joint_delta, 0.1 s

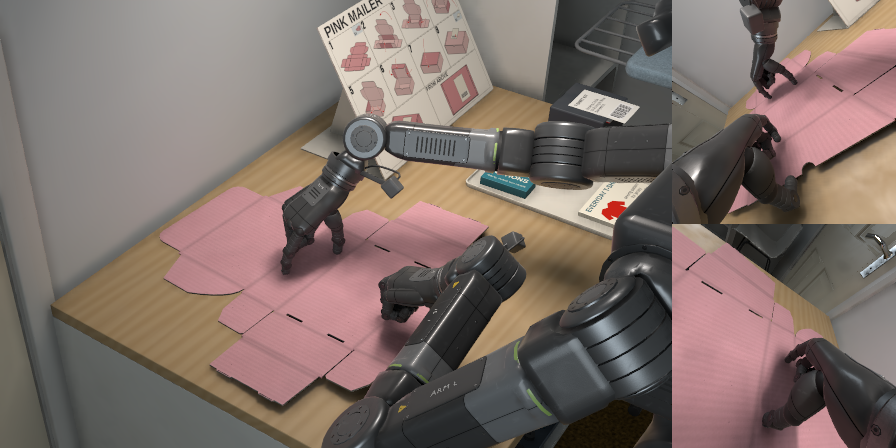R joints 68 7 -54 45 74 -62 -50, 631 -10 16, 6 -1 -100, 31 95 1, 58, tips 15 -5 124, 14 94 126, 6 44 68, -10 41 60, -21 40 54. L joints 48 23 -75 121 4 -98 77, 411 25 23, 15 0 -99, -99 1 -15, 37, tips 15 -10 110, 15 -80 110, 6 -44 74, -10 -41 66, -22 -39 60. Torso joints 239. Base. Camera -212 986 1044, 50 -63 -59, -78 -62 0

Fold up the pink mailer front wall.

R487499504485507510477485t500505501i501500500m500500503r500500503l500499502 L531498502525491476499485t501494497i500501500m500500501r500500500l500500500 B500500500
